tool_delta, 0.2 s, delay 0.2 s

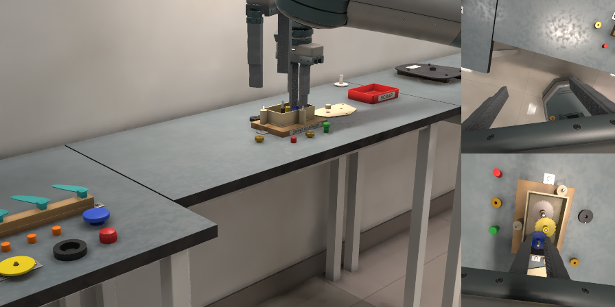R 175 437 1636, 0 100 0, -65 0 76, 24. L 75 262 1216, 0 100 0, 44 0 90, 128. Camera 491, 0 33 94, 100 1 0

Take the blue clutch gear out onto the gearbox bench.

R500501500500500500476 L500500500
